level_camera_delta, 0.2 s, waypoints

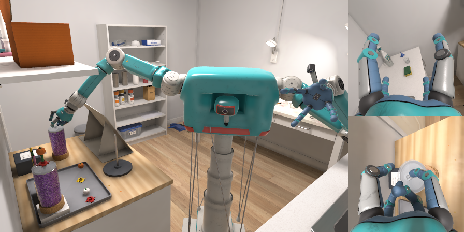R -638 474 1152, -70 70 12, 66 70 -26, 9, tips 0 -39 123, 19 0 123, 0 -17 79, -18 0 123. L 375 185 614, -71 7 -70, -67 -34 66, 126, tips 0 73 123, 73 0 123, 0 -73 123, -73 0 123. Base. Camera 674, 0 34 94, 100 -1 0

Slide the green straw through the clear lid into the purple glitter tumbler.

R506496483506491506499t500500500i500500500m500500500r500500500 L500500500 B500500500
